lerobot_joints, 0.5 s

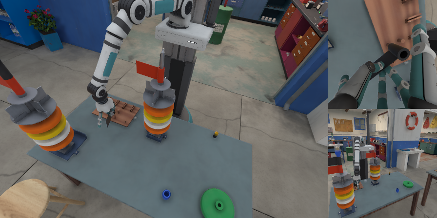R joints 21 79 67 -10 44 -119, 586 -229 137, -20 -6 -98, -29 96 0, 1, tips 0 -5 146, 100 -32 140, 6 8 148, -6 8 147, -98 -32 141. Torso joints 842. Base. Camera 1075 279 913, -64 -19 -74, -37 93 8
{"j1.pos": 20.5, "j2.pos": 79.2, "j3.pos": 66.7, "j4.pos": -10.2, "j5.pos": 44.1, "j6.pos": -119.3, "grip.pos": 1, "thumb_x.pos": 0.0, "thumb_y.pos": -5.4, "thumb_z.pos": 146.3, "index_x.pos": 99.5, "index_y.pos": -32.3, "index_z.pos": 140.1, "middle_x.pos": 6.2, "middle_y.pos": 7.6, "middle_z.pos": 147.8, "ring_x.pos": -6.3, "ring_y.pos": 7.9, "ring_z.pos": 147.3, "little_x.pos": -98.0, "little_y.pos": -31.7, "little_z.pos": 141.2, "t1.pos": 842.4, "forward.pos": 0.0, "left.pos": 0.0, "turn_left.pos": 0.0}

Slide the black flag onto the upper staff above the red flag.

{"j1.pos": 19.7, "j2.pos": 66.1, "j3.pos": 75.8, "j4.pos": -5.6, "j5.pos": 49.9, "j6.pos": -109.9, "grip.pos": 0, "thumb_x.pos": 0.0, "thumb_y.pos": 2.6, "thumb_z.pos": 141.7, "index_x.pos": 96.3, "index_y.pos": -31.5, "index_z.pos": 142.1, "middle_x.pos": 0.1, "middle_y.pos": -1.3, "middle_z.pos": 141.8, "ring_x.pos": -0.5, "ring_y.pos": 0.7, "ring_z.pos": 142.1, "little_x.pos": -93.5, "little_y.pos": -30.7, "little_z.pos": 143.2, "t1.pos": 842.5, "forward.pos": 0.0, "left.pos": 0.1, "turn_left.pos": 0.0}
